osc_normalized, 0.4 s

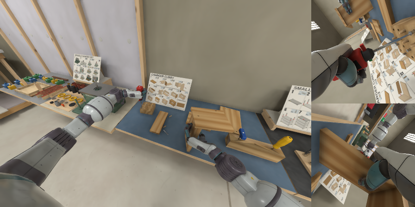R 670 -31 933, 97 26 2, -26 97 0, 11, tips 21 39 153, 26 71 154, 4 71 154. L 897 398 980, 96 -27 -3, 26 96 -8, 0, tips 14 -54 142, 28 -39 132, 7 -43 97. Base. Head 22 38. Camera 200 32 1447, 73 29 -62, 37 -93 0

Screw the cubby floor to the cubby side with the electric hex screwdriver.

[0.000, 0.000, 0.000, 0.000, 0.000, 0.000, 1.00, -0.006, -0.004, 0.002, 0.000, 0.000, 0.000, 0.000, 0.000, 0.000, -0.003, -0.002, -0.038, 0.000, 0.000, 0.000, 1.00, 0.000, 0.000, 0.000, 0.000, 0.000, 0.000, 0.000, 0.000, 0.000, 0.000, 0.000, 0.000, 0.000, 0.000]
